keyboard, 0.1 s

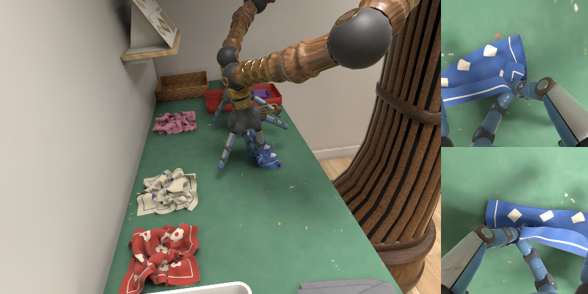R 49 573 1117, 18 98 2, -34 8 -94, 1, tips 0 -5 176, 146 0 157, 2 15 175, -146 0 157. L 66 573 890, 18 98 1, 49 -8 -87, 0, tips 0 6 176, 146 0 157, 1 -14 174, -145 0 159. Base. Camera 644, -5 52 85, 99 10 0

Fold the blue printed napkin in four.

R> a7 f4 l1 x1 L> a7 f4 s1 l1
